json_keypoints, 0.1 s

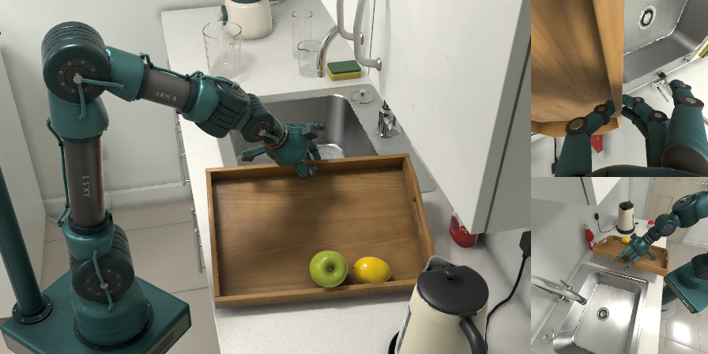R 451 -247 161, 64 -20 -75, 69 58 44, 5, tips 0 -14 144, 35 79 145, 12 9 146, -12 9 146, -35 79 145. Camera -625 -867 1078, 65 45 -61, 56 -83 -2
{"arm": {"points": [374.8, -222.9, 250.8, 442.6, -253.7, 155.9, 459.6, -239.5, 166.6], "thumb": [0.0, -13.8, 143.9], "index": [34.5, 79.3, 144.9], "middle": [11.5, 8.6, 146.0], "ring": [-11.5, 9.2, 146.5], "little": [-34.5, 79.2, 144.9]}}

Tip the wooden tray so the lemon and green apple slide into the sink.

{"arm": {"points": [375.3, -222.1, 251.9, 444.7, -251.8, 158.0, 458.5, -240.3, 166.7], "thumb": [0.0, 13.5, 128.2], "index": [34.5, 79.0, 145.0], "middle": [11.5, -13.0, 134.5], "ring": [-11.5, -14.1, 133.9], "little": [-34.5, 78.8, 145.1]}}
